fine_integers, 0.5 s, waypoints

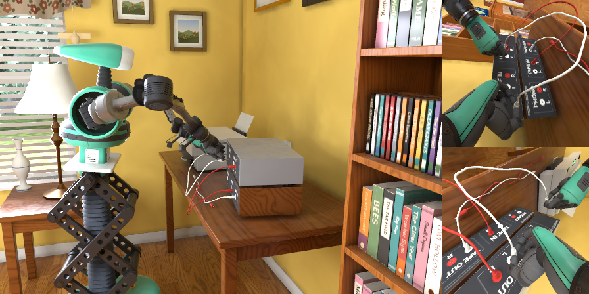R 534 -69 963, 76 -25 -60, 1 92 -38, 2, tips 18 34 107, 19 56 108, 7 45 62, -10 43 56, -22 42 51. L 496 156 941, 68 17 -71, -38 91 -15, 1, tips 17 -34 106, 19 -57 108, 7 -45 64, -10 -43 57, -21 -42 52. Base. Camera 315 -1656 1380, 12 97 -22, 99 -12 0
53358,-6903,96327,-1968,22374,-4466,180,1831,3388,10673,1873,5590,10819,676,4544,6249,-1012,4310,5588,-2210,4156,5062,49618,15633,94076,-5388,22972,152,142,1731,-3434,10640,1875,-5672,10816,667,-4481,6354,-995,-4296,5711,-2140,-4169,5171,0,0,0

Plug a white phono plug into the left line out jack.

53708,-6827,95795,-2138,22481,-4376,24,1950,4312,10246,2048,4703,10251,679,4505,6278,-1041,4247,5617,-2162,4163,5098,49616,15629,94104,-5389,22973,151,0,1762,-3843,10445,1882,-5268,10607,663,-4481,6337,-1003,-4299,5707,-2100,-4169,5179,-12,-4,2
